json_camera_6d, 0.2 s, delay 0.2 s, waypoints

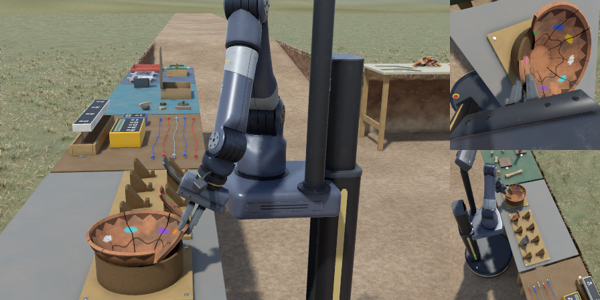R -92 180 1165, -44 86 25, -90 -42 -13, 9. Base. Camera 623, 0 -96 -29
{"arm": {"position": [-0.092, 0.180, 1.165], "rotation": [0.004, 0.286, -0.958, -0.899, -0.419, -0.129], "gripper": 0.009}, "base": [0.000, 0.000, 0.000]}

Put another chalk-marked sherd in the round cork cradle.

{"arm": {"position": [-0.092, 0.188, 1.167], "rotation": [0.002, 0.288, -0.957, -0.900, -0.417, -0.128], "gripper": 0.000}, "base": [0.000, -0.001, 0.001]}
